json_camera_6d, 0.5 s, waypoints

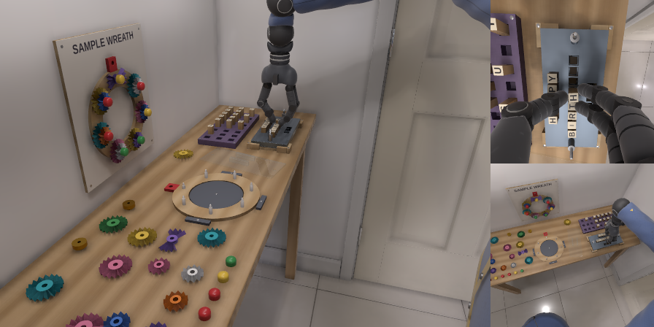R 106 -149 1234, 1 88 48, 95 15 -29, 12, tips 0 -18 177, 15 18 179, -15 15 178. Base. Camera 478, 0 -89 -45
{"arm": {"position": [0.106, -0.149, 1.234], "rotation": [0.326, -0.458, 0.827, 0.945, 0.145, -0.293], "gripper": 0.012, "thumb": [0.000, -0.018, 0.177], "index": [0.015, 0.018, 0.179], "middle": [-0.015, 0.015, 0.178]}, "base": [0.000, 0.000, 0.000]}

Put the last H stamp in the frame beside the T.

{"arm": {"position": [0.105, -0.148, 1.234], "rotation": [0.326, -0.459, 0.827, 0.945, 0.141, -0.294], "gripper": 0.017, "thumb": [0.000, -0.020, 0.176], "index": [0.015, 0.020, 0.178], "middle": [-0.015, 0.018, 0.178]}, "base": [0.000, 0.000, 0.000]}
